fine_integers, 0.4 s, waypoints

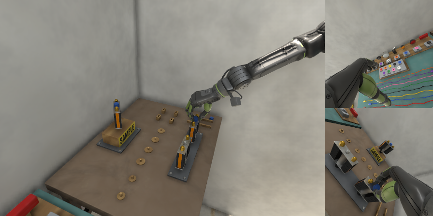R 343 -498 129, 9 -17 -98, 100 3 8, 11, tips 15 34 124, 24 59 125, 6 60 125, -10 43 56, -22 42 51. L 511 320 382, 0 0 -100, -100 0 0, 96, tips 15 12 123, 21 -106 124, 4 -106 125, -13 -107 122, -28 -104 102. Base. Camera 401 137 547, 11 -85 -52, -99 -14 3
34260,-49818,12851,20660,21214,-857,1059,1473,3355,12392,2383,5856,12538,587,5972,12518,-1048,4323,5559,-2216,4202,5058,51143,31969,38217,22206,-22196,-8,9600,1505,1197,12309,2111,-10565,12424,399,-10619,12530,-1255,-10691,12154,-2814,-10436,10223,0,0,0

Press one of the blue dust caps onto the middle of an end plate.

34261,-49811,12437,20650,21215,-867,24,1708,5745,11421,2079,4534,12027,533,4693,11940,-1070,4353,5546,-2173,4200,5050,51112,31975,38227,22206,-22198,-17,9600,1502,1196,12309,2112,-10565,12424,399,-10618,12530,-1256,-10691,12154,-2816,-10435,10223,1,3,1
